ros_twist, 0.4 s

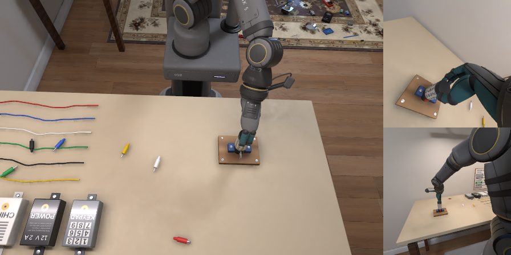R 489 161 108, -1 2 -100, 98 -21 -2, 26, tips 12 20 104, 20 59 106, 5 59 105. Base. Camera 786 17 677, -48 0 -88, -4 100 2

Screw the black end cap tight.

twist: {linear: {x: 0.000, y: 0.001, z: 0.000}, angular: {x: 0.00, y: 0.00, z: -1.89}}
gripper: {position: 0.011}
thumb: {thumb_x: 0.000, thumb_y: 0.000, thumb_z: 0.000}
index: {index_x: 0.000, index_y: 0.000, index_z: 0.000}
middle: {middle_x: 0.000, middle_y: 0.000, middle_z: 0.000}
cmd_vel: {linear: {x: 0.000, y: 0.000}, angular: {z: 0.000}}
